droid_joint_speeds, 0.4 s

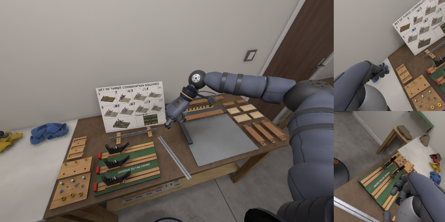R joints 95 49 -99 98 127 -67 -68, 473 -144 234, 0 0 -100, -31 95 0, 19, tips 17 23 107, 17 71 108, 6 43 74, -10 40 66, -22 39 59. L joints 102 97 -67 133 91 -86 37, 371 372 388, 0 0 -100, -100 0 0, 96, tips 15 12 123, 21 -106 124, 4 -106 125, -13 -107 122, -28 -104 102. Torso joints 802. Base. Camera 131 -19 658, 72 -18 -68, -24 -97 0

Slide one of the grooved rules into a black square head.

[0.00, 0.01, 0.00, 0.01, -0.01, 0.01, 0.02, 0.80, 0.000, 0.000, 0.000, 0.000, 0.000, 0.000, 0.000, 0.000, 0.000, 0.000, 0.000, 0.000, 0.000, 0.000, 0.000, 0.00, -0.01, 0.00, -0.01, 0.00, -0.01, 0.01, 0.00, 0.000, 0.000, 0.000, 0.000, 0.000, 0.000, 0.000, 0.000, 0.000, 0.000, 0.000, 0.000, 0.000, 0.000, 0.000, 0.000, 0.000, 0.000, 0.094]
